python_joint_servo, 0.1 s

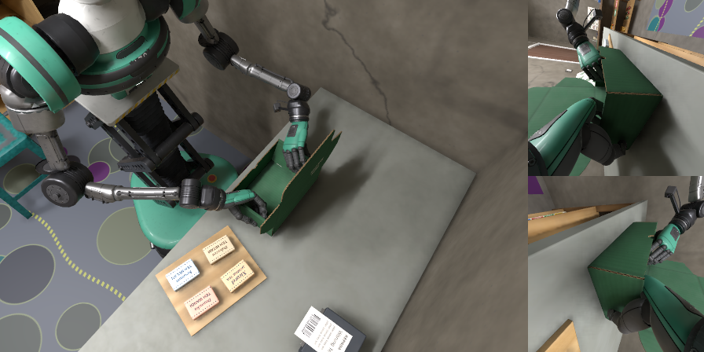R joints 15 24 -31 101 36 -44 -79, 529 -71 830, 76 -8 -65, 1 99 -10, 3, tips 17 39 123, 20 58 124, 4 57 125, -12 56 121, -27 56 109. L joints 11 16 -3 95 62 -62 -106, 535 161 837, 67 -9 -74, 1 99 -11, 32, tips 15 -26 123, 20 -74 125, 4 -73 125, -12 -70 122, -28 -72 109. Torso joints 299. Base. Camera 754 -344 1755, -28 38 -88, 80 61 1
right.servo_j([0.268, 0.423, -0.540, 1.771, 0.632, -0.769, -1.384])
right.gripper.move(0.003)
right.move_thumb(0.017, 0.039, 0.123)
right.move_index(0.020, 0.058, 0.124)
right.move_middle(0.004, 0.057, 0.125)
right.move_ring(-0.012, 0.056, 0.121)
right.move_little(-0.027, 0.056, 0.109)
left.servo_j([0.186, 0.285, -0.054, 1.666, 1.082, -1.083, -1.847])
left.gripper.move(0.032)
left.move_thumb(0.015, -0.026, 0.123)
left.move_index(0.020, -0.074, 0.125)
left.move_middle(0.004, -0.073, 0.125)
left.move_ring(-0.012, -0.070, 0.122)
left.move_little(-0.028, -0.072, 0.109)
torso.move(0.299)
base.move(0.000, 0.000, 0.000)

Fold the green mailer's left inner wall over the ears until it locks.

right.servo_j([0.257, 0.417, -0.547, 1.753, 0.612, -0.733, -1.397])
right.gripper.move(0.000)
right.move_thumb(0.019, 0.068, 0.108)
right.move_index(0.020, 0.044, 0.119)
right.move_middle(0.005, 0.048, 0.121)
right.move_ring(-0.012, 0.054, 0.120)
right.move_little(-0.027, 0.055, 0.109)
left.servo_j([0.195, 0.283, -0.065, 1.675, 1.014, -1.094, -1.831])
left.gripper.move(0.021)
left.move_thumb(0.015, -0.033, 0.122)
left.move_index(0.021, -0.066, 0.125)
left.move_middle(0.004, -0.070, 0.125)
left.move_ring(-0.012, -0.069, 0.122)
left.move_little(-0.028, -0.071, 0.109)
torso.move(0.297)
